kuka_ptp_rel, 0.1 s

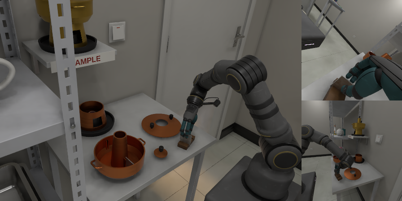R joints -36 32 -59 113 59 97 -146, 366 37 857, -12 18 -98, -16 97 19, 17, tips 13 25 105, 18 54 106, 3 54 106. Torso joints 441. Base. Camera -37 712 1427, 58 -65 -49, -71 -70 7

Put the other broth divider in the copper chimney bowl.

GRIP(7.8)
SET_thumb({thumb_x 0.0, thumb_y 3.1, thumb_z 0.0})
SET_index({index_x 0.0, index_y -4.0, index_z 0.0})
SET_middle({middle_x 0.0, middle_y -3.0, middle_z 0.0})
